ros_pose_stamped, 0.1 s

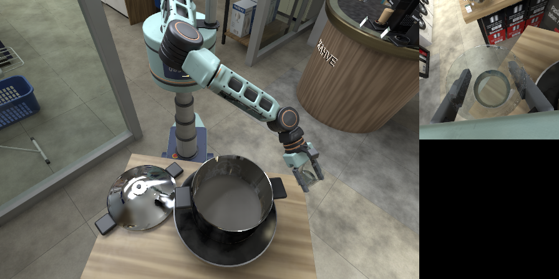R 724 472 188, 65 49 -58, 57 -82 -6, 63. Camera 1029 104 815, -60 5 -80, 1 100 5
pose: {position: {x: 0.7245, y: 0.4725, z: 0.1882}, orientation: {x: -0.853, y: -0.251, z: -0.429, w: 0.162}}
gripper: {position: 0.0625}

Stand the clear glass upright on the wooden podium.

pose: {position: {x: 0.7259, y: 0.4745, z: 0.1285}, orientation: {x: -0.843, y: -0.275, z: -0.436, w: 0.152}}
gripper: {position: 0.0527}
